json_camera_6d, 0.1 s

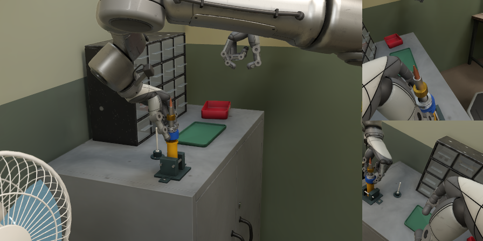R 170 -148 1228, -4 100 6, -97 -5 23, 15, tips 16 28 122, 17 73 124, 6 47 80, -11 44 71. L -25 29 1093, 39 91 12, -39 28 -88, 18, tips 15 -26 134, 16 -74 135, 7 -48 68, -11 -47 60. Base. Camera 1364, -2 -95 -30
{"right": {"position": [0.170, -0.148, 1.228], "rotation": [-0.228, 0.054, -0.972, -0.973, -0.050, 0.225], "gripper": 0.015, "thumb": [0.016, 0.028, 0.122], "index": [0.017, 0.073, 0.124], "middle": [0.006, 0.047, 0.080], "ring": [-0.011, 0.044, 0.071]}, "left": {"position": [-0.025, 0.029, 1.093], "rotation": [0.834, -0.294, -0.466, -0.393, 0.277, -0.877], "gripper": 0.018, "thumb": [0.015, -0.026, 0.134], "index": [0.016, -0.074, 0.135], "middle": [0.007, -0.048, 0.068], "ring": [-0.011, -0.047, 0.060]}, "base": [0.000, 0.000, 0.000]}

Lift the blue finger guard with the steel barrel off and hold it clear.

{"right": {"position": [0.170, -0.148, 1.228], "rotation": [-0.228, 0.055, -0.972, -0.973, -0.049, 0.225], "gripper": 0.015, "thumb": [0.016, 0.028, 0.122], "index": [0.017, 0.074, 0.124], "middle": [0.006, 0.047, 0.080], "ring": [-0.011, 0.044, 0.071]}, "left": {"position": [-0.026, 0.030, 1.093], "rotation": [0.908, -0.380, -0.175, -0.059, 0.298, -0.953], "gripper": 0.003, "thumb": [0.016, -0.049, 0.127], "index": [0.019, -0.052, 0.129], "middle": [0.007, -0.047, 0.068], "ring": [-0.011, -0.046, 0.061]}, "base": [0.000, 0.000, 0.000]}
